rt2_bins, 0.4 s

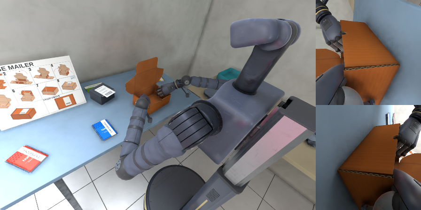R 554 -136 32, 69 5 -72, -11 99 -4, 7, tips 13 36 123, 21 57 124, 5 58 124, -13 57 121, -27 57 109. L 526 71 34, 69 9 -72, -14 99 -1, 8, tips 12 -36 123, 21 -57 124, 4 -60 124, -13 -58 121, -28 -60 110. Base. Camera -71 521 703, 52 -55 -65, -62 -77 15

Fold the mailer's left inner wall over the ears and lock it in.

0 128 128 134 128 128 128 240 126 122 130 128 130 129 128 129 128 128 128 128 128 128 128 128 128 144 128 128 128 237 125 134 130 128 126 129 128 127 128 128 127 128 128 127 128 128 128 128
